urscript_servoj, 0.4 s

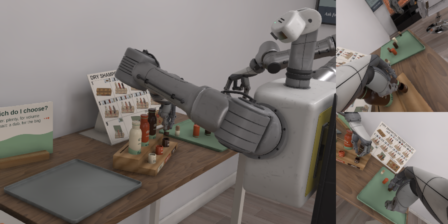R joints 59 127 -70 138 80 -36 41, 446 -502 1051, 0 0 -100, 100 1 0, 37, tips 14 24 134, 26 77 136, 7 78 136, -11 44 71. L joints 102 12 -94 77 103 -34 4, 617 -261 948, 0 0 -100, -20 98 0, 11, tips 16 -38 134, 27 -66 135, 6 -64 135, -12 -47 60. Torso joints 680. Base. Camera -295 1131 1497, 52 -80 -28, -82 -56 7
servoj([1.0335, 2.2191, -1.2275, 2.4129, 1.3960, -0.6322, 0.7168]) # right
rq_move(164) # right
set_thumb([0.014, 0.024, 0.134]) # right
set_index([0.026, 0.077, 0.136]) # right
set_middle([0.007, 0.078, 0.136]) # right
set_ring([-0.011, 0.044, 0.071]) # right
servoj([1.7847, 0.2160, -1.6337, 1.3424, 1.8016, -0.5972, 0.0677]) # left
rq_move(228) # left
set_thumb([0.016, -0.038, 0.134]) # left
set_index([0.027, -0.066, 0.135]) # left
set_middle([0.006, -0.064, 0.135]) # left
set_ring([-0.012, -0.047, 0.060]) # left
set_torso([0.680])
set_base([0.000, 0.000, 0.0000])

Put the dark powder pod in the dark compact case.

rq_move(163) # right
set_index([0.026, 0.078, 0.136]) # right
set_middle([0.008, 0.078, 0.136]) # right
servoj([1.7642, 0.2298, -1.6515, 1.3704, 1.7713, -0.5504, 0.0874]) # left
rq_move(255) # left
set_thumb([0.016, -0.049, 0.131]) # left
set_index([0.025, -0.058, 0.133]) # left
set_middle([0.006, -0.059, 0.133]) # left
set_ring([-0.011, -0.046, 0.060]) # left
set_base([0.000, 0.000, -0.0004])
